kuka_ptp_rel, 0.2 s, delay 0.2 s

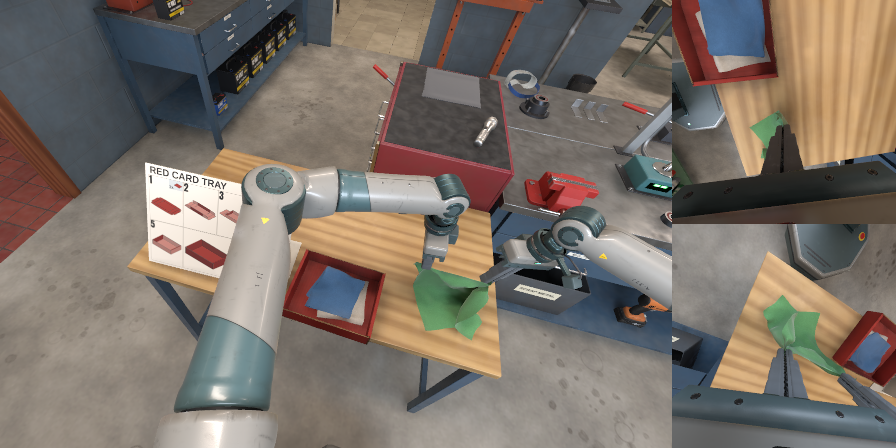R joints 90 35 -93 91 -86 75 -145, 671 -139 969, 4 22 -98, -36 91 19, 2. L joints 92 19 -97 87 92 -75 -21, 665 18 967, 6 -14 -99, 100 4 5, 1. Torso joints 732. Base. Camera 167 178 1650, 62 12 -78, 29 -95 8

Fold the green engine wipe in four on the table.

R: PTP_REL {A1 -0.04, A2 -0.11, A3 0.00, A4 -0.24, A5 0.04, A6 0.02, A7 -0.13}
R: GRIP(0.0)
L: PTP_REL {A1 -0.11, A2 -0.10, A3 0.02, A4 -0.33, A5 0.02, A6 0.01, A7 -0.23}
L: GRIP(0.0)
